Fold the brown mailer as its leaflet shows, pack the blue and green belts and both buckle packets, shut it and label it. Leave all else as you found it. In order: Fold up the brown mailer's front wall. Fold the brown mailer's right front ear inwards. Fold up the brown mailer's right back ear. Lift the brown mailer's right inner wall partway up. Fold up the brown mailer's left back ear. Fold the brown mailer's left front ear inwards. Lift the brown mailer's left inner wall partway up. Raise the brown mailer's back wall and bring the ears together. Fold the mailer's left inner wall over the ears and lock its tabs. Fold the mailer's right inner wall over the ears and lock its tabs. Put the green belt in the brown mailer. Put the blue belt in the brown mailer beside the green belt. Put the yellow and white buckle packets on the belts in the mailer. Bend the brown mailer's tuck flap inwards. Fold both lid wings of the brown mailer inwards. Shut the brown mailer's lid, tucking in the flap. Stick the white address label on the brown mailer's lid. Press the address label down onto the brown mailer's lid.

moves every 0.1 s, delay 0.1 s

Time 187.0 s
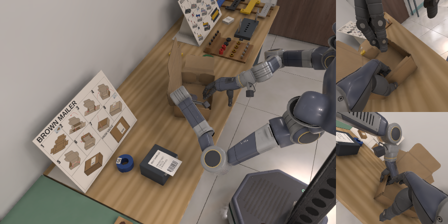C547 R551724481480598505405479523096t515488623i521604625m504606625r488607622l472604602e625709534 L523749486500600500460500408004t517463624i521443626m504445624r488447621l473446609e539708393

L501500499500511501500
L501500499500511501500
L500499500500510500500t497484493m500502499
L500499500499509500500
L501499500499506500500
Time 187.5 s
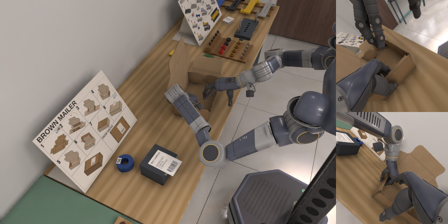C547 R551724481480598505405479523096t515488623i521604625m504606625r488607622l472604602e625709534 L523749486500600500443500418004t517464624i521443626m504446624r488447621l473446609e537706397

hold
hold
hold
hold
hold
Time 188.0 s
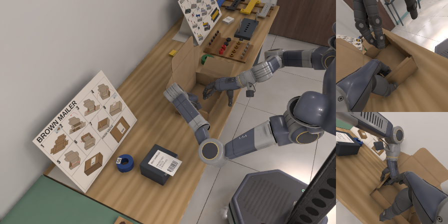C547 R551724481480598505405479523096t515488623i521604625m504606625r488607622l472604602e625709534 L523749486500600500441500419005t516464624i521444626m504445624r487447621l473446609e537705398

hold
hold
hold
hold
hold
hold
hold
hold
hold
hold
hold
Lt497484494r500502499
hold
hold
hold
hold
hold
hold
hold
hold
hold
hold
hold
hold
hold
hold
hold
hold
hold
hold
hold
hold
hold
hold
hold
hold
hold
hold
hold
hold
hold
hold
hold
hold
hold
hold
hold
hold
hold
hold
Lt497485495i499512496r501503499
hold
hold
hold
hold
hold
hold
hold
hold
hold
hold
hold
hold
Lt497483494m500502500r500502499
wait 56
R500512499500495500500
R498525499500489500500 L501500499t497486495i499510496m500502499
R498529500500488500500 Lt496487495l500499500
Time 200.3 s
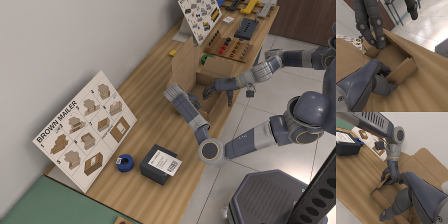C547 R551726481480598505404480520096t515488623i521604625m504606625r488607622l472604602e626710535 L523749485500600500441500419005t516464624i521444626m504445625r488448621l473446609e537705398

R498526499500489501500e520509506 Lt496488496i499509496r501501499
R499520499500493501500e514506504 L501500500t496489496m500501499
R500515500e508506501 Li499508497r500501500
R501512500 Lt497489496r499500500
R502511501 Lm500501500l499499500
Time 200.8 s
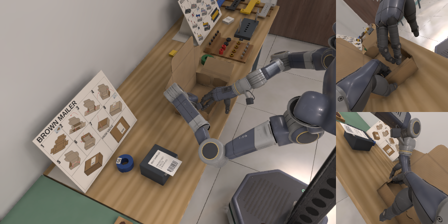C547 R549740480479598501402479505096t515488623i521604625m504606625r488607622l472604602e636716537 L523749485500600500441500419005t515465624i520444625m504445624r488447621l473445609e537706398

R503513502 L501500500t497490497r500501500
R502515502 L501501500
R502518503500500497500 Li500507498
R501520504i502496502 Lr501502499
R500522504i501493503 L500502501
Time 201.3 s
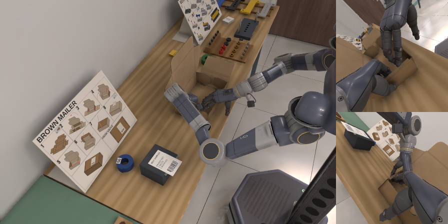C547 R550742481475597501403475504096t515488623i521612622m504606625r488607622l472604602e640719537 L523749485500600500442500419006t514465624i520445625m504445625r488447621l472444609e537706398

R500523505i500489504 Lt499489497
Ri499484507 L500503501r500499500
Ri499478509
Ri499472511
Ri500469512 L501502501
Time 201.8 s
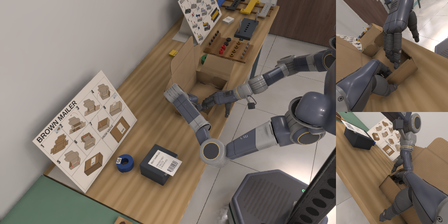C547 R550746482472596500404472504096t515488623i521622616m504606625r488607622l472604602e644721536 L523750485500600500442500419006t514466625i520445626m504446625r488447621l472444609e537706398

R500514501i500465512
Ri500463512
Ri501461512
Ri501458511 Lt500492497i500505498r500499500
Lt500497499i500502499m500501500r500499500
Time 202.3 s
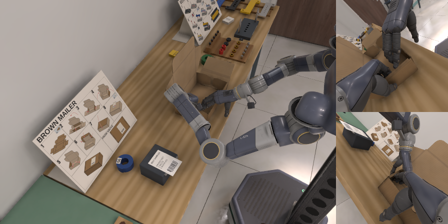C547 R550745482471596500404471505096t515488623i520617619m504606625r488607622l472604602e644721536 L523750485500600500441500419005t514465624i520445626m504445625r488447621l472444609e537706398

Ri501460510 Lt500501500i500499500m500499500l500499500
Ri501460510 Lt500502500i500498500m500498500r500498500l500498500
Ri501459510 Lt500503500i500497500m500496500r500497500l500496500
Lt500504500i500496500m500495500r500495500l500495500
Ri501459509 Lt500511500i500487500m500487500r500486501l500488500
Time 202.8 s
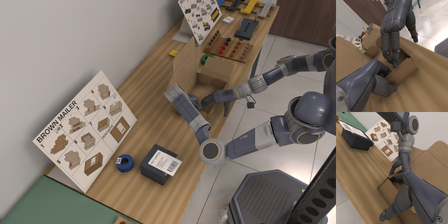C547 R549744482470596500405470505096t515488623i521615620m504606625r488607622l472604602e644721536 L523750485500600500441500419013t514469624i520441626m504442625r488443621l472440609e537706398

Ri501458509 Lt501518500i500480500m500482500r500480501l499482501
Lt501520500i501477500m500478501r500477501l498479501
Lt501513500m500484501r499483500l500485500
Ri501458509 Lm500491500l502492499
Ll502495499
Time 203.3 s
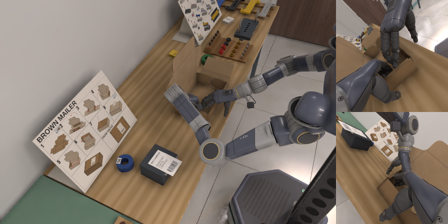C547 R549744483470596500405470505096t515488623i521615620m504606625r488607622l472604602e644721536 L523750485500600500441500419059t515490625i521416626m504417626r487416622l472416609e537706398

Lr500499500
Ri501458509
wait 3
R504515498
R504511497
R503506495
R503501494e482488502
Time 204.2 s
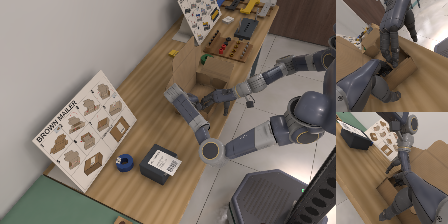C547 R549743483472596501404472506096t515488623i521612622m504606625r488607622l472604602e641720536 L523750485500600500441500419060t515491625i521415626m504416625r487415622l473413609e537706398

R504496493e482487502
R503490495i501479503e483487502
R501475501i500521497e485484505
R504468507500500499500i499529496e492484508
R511468524497502501500i499523495e513490515
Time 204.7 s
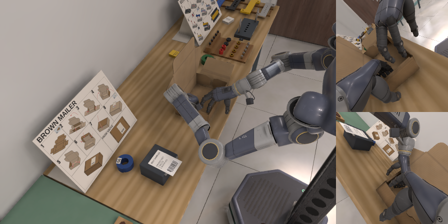C547 R550736481479598501402479505095t515488623i522589628m504606625r488607622l472604602e635714538 L523750485500600500441500419060t515491625i521415626m504416625r487415622l473413609e537706398

R517473542494503502500i499511497e536496520
R522483556493504503500e556505518 L505499503497496502500
R525491564492505504500e568508511 L509498506494492504500e496493501
R526495565491505505500e570508504 L512499507493490505500
R525495565491505505500e564504498 L512501507492489505500
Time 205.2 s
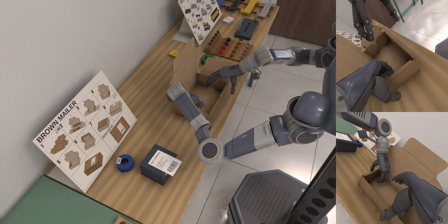C547 R559725505474596492404475513096t515488623i521605625m504606625r488607622l472604602e658715545 L524750486497600495446495416060t515490625i521415626m504416625r487415622l473413609e537705398

R524495566491505504500 L508507505494492503500
R524496566491506504500 L503512501
R525501565491506504500 L501513499500499501500
R525506563491505504500 L501511499
R523511560492504505500e518504489 L501508499
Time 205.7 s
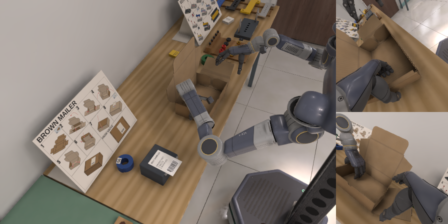C547 R572723540464591479409470528096t515488623i521605624m504606625r488607622l472604602e686717541 L527754488493599487457485411060t515491625i521416626m504416625r487415622l473413609e536704399

R520515556493504504500e510504492
R516514544494503503500e503503496 L500508499498500500500i500499500
R511510530496502502500
R506505515
Lt500497500
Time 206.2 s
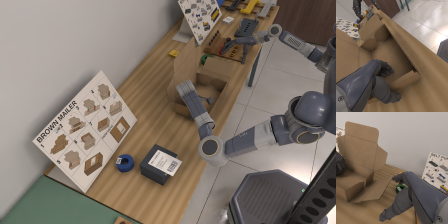C547 R582730568455584470413468538096t515488623i521605624m504606625r488607622l472604602e691719537 L527754488494599487457486411061t515492624i521417625m504416625r487415622l473413609e537705399

Li500498500
hold
Lm500499500
Li499497500
R499499499 Lt500497500
R498499499
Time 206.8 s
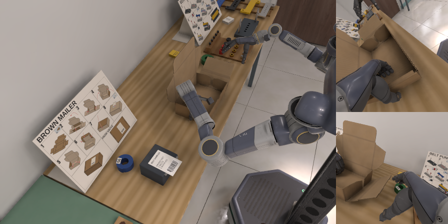C547 R583730568456585470413468538096t515488623i521605624m504606625r488607622l472604602e691719537 L527754488494599487457486411060t515491624i521417625m504416625r487415622l473413609e537705399

hold
Li499497501
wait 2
R500500500499500500500 Li500496501
hold
Lt500499501
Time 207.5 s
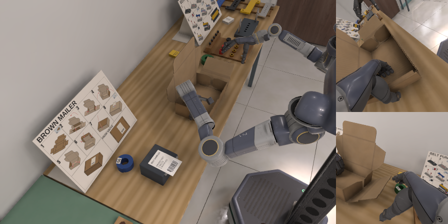C547 R582730568456584470413468538096t515488623i521605624m504606625r488607622l472604602e691719537 L527754488494599488457487411059t515490624i521417626m504415625r487415622l473413609e537705399

Li500495500
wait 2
Lt500499500r500501500l500501500
Lt500494500i500501500m500502500r500505500l500505500
Lt501488499i500505500m500503500
Lt501484499i500507500m500504500
Lt500490500i500505500m500502500
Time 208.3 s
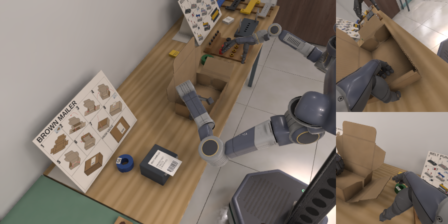C547 R582730568456584470413468538096t515488623i521605624m504606625r488607622l472604602e691719537 L527754488494599488457487411054t516486624i521417626m504418625r487420622l473418609e537705399

Lt500497500i499504500m500500499
Lt499500500i499502500m500498500
Lt500501500i500501500
Lt500502500
Li500499500m500499500
Lt500501500
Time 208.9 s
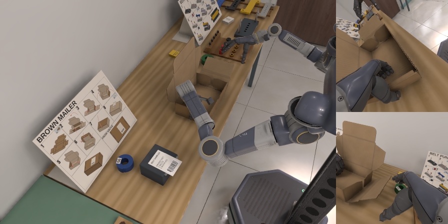C547 R582730568456584470413468538096t515488623i521605624m504606625r488607622l472604602e691719537 L527754488494599488457486411058t515490624i521418625m504417625r487420622l473418609e537705399

hold
hold
Lt500500501i500498500m500499500
hold
hold
Lt500498500
hold
Lt500497500
hold
Lt500498500
hold
hold
hold
Li500498501
hold
hold
Lt500499500
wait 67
R499513498t500510501i500495501m500495500r500495500l500497502
R497526496
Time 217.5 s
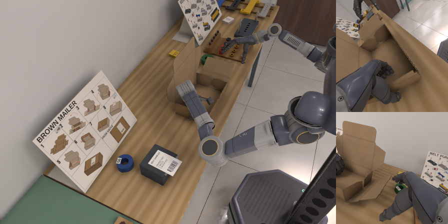C547 R582730568455584470413468538096t515488623i521605624m504606625r488607622l472604602e691720536 L527754489494599488457486411060t515492624i521418625m504416625r487420622l473418609e537705399

R496530495500499500500i500495501m500495500l500497502
R494525494501499500500t500506500i500500499m500495500r500496500l500496502e496509493
R491512489502498501500t500507500i500503498m500495500r500496500e497505496
R488497484504495503500t500507500i500504498m500495500r500496500l500497502e495503499
R487485483508490506500t500507500m500495500r500496500e493501502
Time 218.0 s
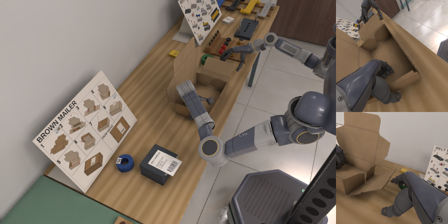C547 R578741564455584470413466535079t515502624i521595627m504597625r488599622l472598606e689724532 L527754489494599488457486411060t515492624i521418625m504416625r487420622l473418609e537705399

R487480483511485508500t500507500m500495500r500496500l500498501e491499505
R486480482512482509500t500507500i500509497m500495500r500496500l500495502e488497508
R485482481512479509500m500495500r500496500l500495502e485495511
R484487479512478508500t500505500m500495500r500496500
R482491476511477507500i501506498m500495500r500496500l501494501
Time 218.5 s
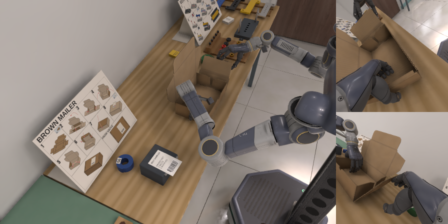C547 R570732554452583473414449497068t515512624i520598626m504590625r488593622l472592608e681723537 L527754489494599488457486411060t515492624i521418625m504416625r487420622l473418609e537705399

R479494470509476505500t500503500m500495500r500496500l500493501
R476497465508476503500t500503500m500495500r500496500
R477502470509476501500m500495500r500495500l500495500e465483517
R481506478510476498500t500502500m500495500r500495500l500496500e462476519
R484510484511476494500t500502500m500495500r500495500l500496500
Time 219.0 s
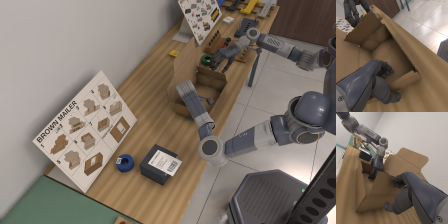C547 R559730539461586467429449451060t515516624i520599626m504582625r488586622l472583609e663715546 L527754489494599488457486411060t515492624i521418625m504416625r487420622l473418609e537705399

R485514488512477492500m500495500r499495500l500496500
R487516492512480492500t500502500m500495500r499495500l500496500
R490516495511484492500t500502500m500495500r500495500l500496500
R493515498511489492500t499502500m500496500r500495500l500496500
R495513501511492493500t499502500m500496500r500495500l500495500
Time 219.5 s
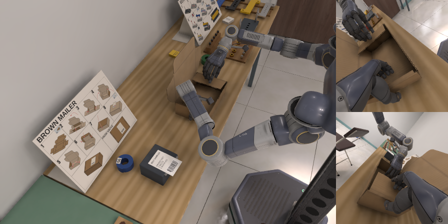C547 R553738534485596476449472419054t515518624i521599626m504574625r487578622l472577609e643702549 L527754488494599488457486411060t515492624i521418625m504416625r487420622l473418609e537705399

R496512502512495494500t500497500m500496500r500495500l500495500
R497512502512498494500m500499500r500495500l500495500
R498512502511500494500t501505500i500501500r500509500l500513500e491490501
R500513503509500495500t500508499e494492501
R501513504506500497500
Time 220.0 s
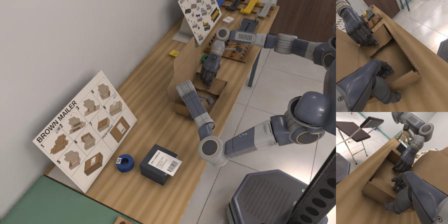C547 R551745535497600496453495412052t515519624i521599626m504573625r487577622l472578610e636697549 L527754488494599488457486411060t515492624i521418625m504416625r487420622l473418609e537705399

R502511505503501498500
R502508504t500501500
R501505503t500501500i500499500m500497500r500499500l500499500
R501503502
Rt500501500i500499500
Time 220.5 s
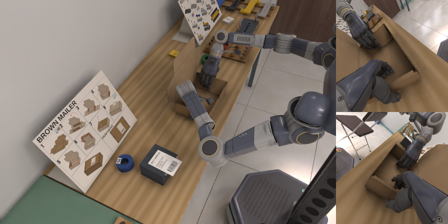C547 R552749537500600500453500412046t515525623i521599626m504573625r487583622l472585609e636697549 L527754488494599488457486411060t515492624i521418625m504416625r487420622l473418609e537705399

Rt500501500i500499500m500497500r500499500l500499500
Rt500501500
Rt500501500
Rt500501500i500499500m500497500r500499500l500499500
Rt500501500
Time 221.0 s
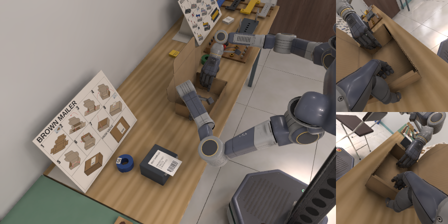C547 R552749537500600500453500412044t515526623i521598626m504572625r487582622l472584609e636697549 L527754488494599488457486411060t515492624i521418625m504416625r487420622l473418609e537705399

Rt500501500
Rt500501500m500497500r500499500
Rt500501500i500499500l500499500
Rt500501500m500497500
Rt500501500m500497500r500499500
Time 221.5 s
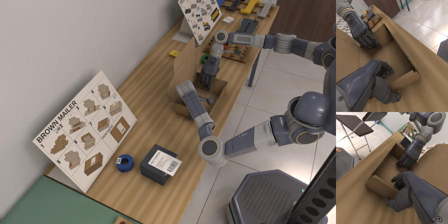C547 R552749537500600500453500412042t516527623i521596626m504572625r487581622l472582609e636697549 L527754488494599488457486411060t515492624i521418625m504416625r487420622l473418609e537705399

Rt500502499i500499500m500496499
Rt500503499i500498500r500499500
R499501501t500504499m500496499l500499500
R498501502t500504499i500498500m500496499
Rt500504499i500498500m500495499r500499500
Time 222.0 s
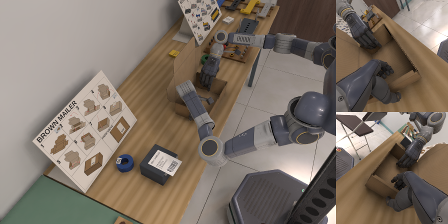C547 R552749537500600500453500412036t516531622i521594626m505570625r487580622l472581609e636697549 L527754488494599488457486411060t515492624i521418625m504416625r487420622l473418609e537705399

R499499501t500505499i500497500
Rt500506499i500497500m500494499r500498500l500499500
R500498501t500506499i500497501
R500498500t500508498i500496500m500493498r500498500l500498500
R500498500t500509497i500496500m500492498
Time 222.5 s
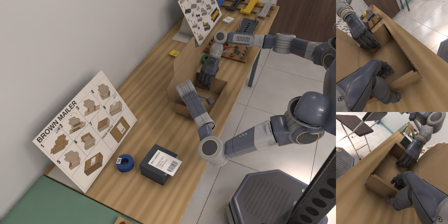C547 R552749538500600500453500412031t516534622i521590627m505570625r487578622l472580609e636697549 L527754489494599488457486411060t515492624i521418625m504416625r487420622l473418609e537705399

Rt501509497i500496500m500491498
R499497500t501511497i500497500m500490498r500498500l500498500
Rt501512496i500497500
Rt501514496i500496500m500489497
Rt501516495i500496500m500487496r500498500l500498500
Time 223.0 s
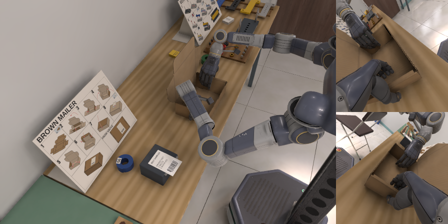C547 R552748538500600500453500412027t516535623i521583627m505569626r488575622l472577609e635697549 L527754489494599488457486411060t515492624i521418625m504416625r487420622l473418609e537705399

Rt501517494i500495500r500498500
Rt502518493i500496499m500485495r500497500l501497500
R500499499t502522491i500493498m500482494r500495500l501495500
Rm500482495
Rt501511497i500499500m500491498r500499500l500499500
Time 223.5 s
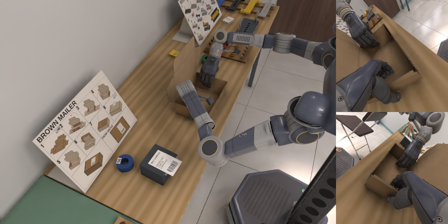C547 R552748538500600500453500412021t516535623i521575625m505569627r488570622l473572609e635697549 L527754489494599488457486411060t515492624i521418625m504416625r487420622l473418609e537705399

R500500499t500499500i500504502m500501500r500503500l499504500
Rt500498500i500506501m500502499r500506500l499506500
Ri500502500r500502500l500502500
Ri500498500r500498500l500498500
Ri500495501l500495500
